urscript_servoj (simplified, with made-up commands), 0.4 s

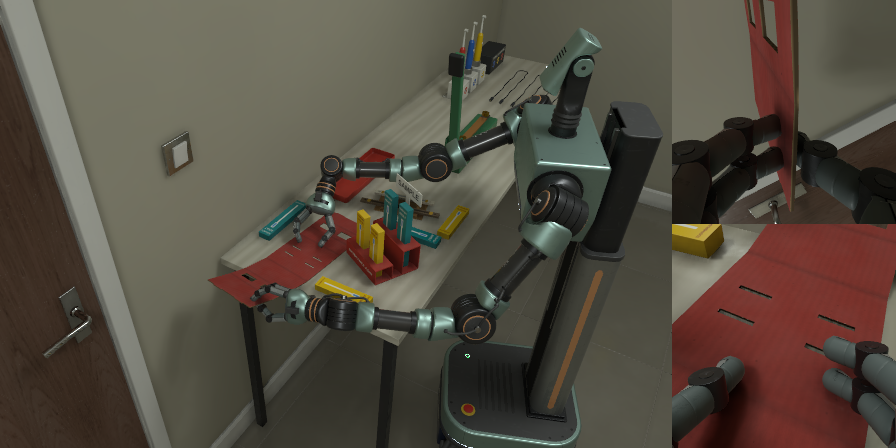R joints 56 -9 34 49 -76 1, 693 48 21, 14 81 -57, 99 -8 13, 50, tips 0 -34 145, 12 33 146, -12 33 147. L joints 26 20 70 -112 25 102, 768 349 52, 96 -21 -16, -4 49 -87, 0, tips 0 8 145, 12 -8 146, -12 -6 146. Torso joints 637. Base. Camera 390 1374 1130, 13 -78 -61, -99 -17 0
right: servoj([0.9725, -0.1591, 0.5940, 0.8568, -1.3246, 0.0192])
right: rq_move(153)
right: set_thumb([0.000, -0.034, 0.145])
right: set_index([0.012, 0.033, 0.146])
right: set_middle([-0.012, 0.033, 0.147])
left: servoj([0.4546, 0.3564, 1.2185, -1.9517, 0.4378, 1.7729])
left: rq_move(255)
left: set_thumb([0.000, 0.008, 0.145])
left: set_index([0.012, -0.008, 0.146])
left: set_middle([-0.012, -0.006, 0.146])
set_torso([0.637])
set_base([0.000, 0.000, 0.0000])

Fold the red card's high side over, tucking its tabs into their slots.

right: servoj([0.9787, -0.1609, 0.5480, 0.8480, -1.2968, 0.0005])
right: rq_move(155)
right: set_middle([-0.012, 0.034, 0.147])
left: servoj([0.4334, 0.3575, 1.2038, -1.3630, 0.3986, 0.9263])
left: set_thumb([0.000, -0.014, 0.132])
left: set_index([0.012, 0.010, 0.137])
left: set_middle([-0.012, 0.009, 0.137])
